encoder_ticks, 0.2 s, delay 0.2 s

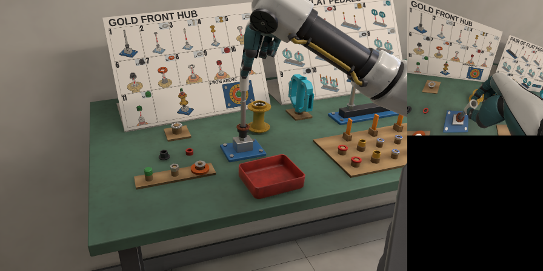R joints 11 32 115 2 -99 74, 455 -430 196, 24 10 -97, 40 -92 1, 5, tips 15 32 124, 16 59 125, 6 44 66, -9 41 58, -21 40 52. Torso joints 457. Base. Camera 164 245 458, 44 -75 -50, -87 -49 -4
2169,2410,3359,2071,926,2891,5,15,32,124,16,59,125,6,44,66,-9,41,58,-21,40,52,457,0,0,2048

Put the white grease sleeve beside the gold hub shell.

2153,2520,3406,2173,887,2973,0,16,44,120,18,47,121,6,45,64,-10,42,56,-21,40,52,457,0,0,2048
